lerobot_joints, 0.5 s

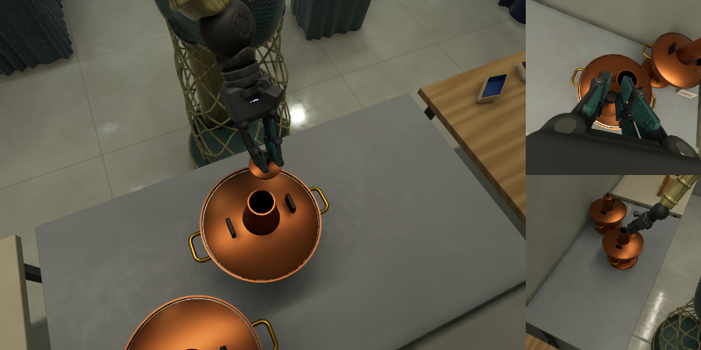R joints 158 22 19 137 -117 -30 -70, 641 -169 348, 62 3 -79, 4 -100 0, 18. Torso joints 685. Base. Camera 906 -309 882, -39 20 -90, 42 91 2
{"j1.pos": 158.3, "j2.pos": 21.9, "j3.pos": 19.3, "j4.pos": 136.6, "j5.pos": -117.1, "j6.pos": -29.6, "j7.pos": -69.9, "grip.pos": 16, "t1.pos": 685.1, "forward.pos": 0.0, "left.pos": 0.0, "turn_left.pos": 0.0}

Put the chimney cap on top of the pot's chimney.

{"j1.pos": 158.7, "j2.pos": 22.1, "j3.pos": 19.0, "j4.pos": 136.9, "j5.pos": -117.0, "j6.pos": -29.7, "j7.pos": -70.0, "grip.pos": 0, "t1.pos": 685.1, "forward.pos": 0.1, "left.pos": 0.0, "turn_left.pos": 0.0}
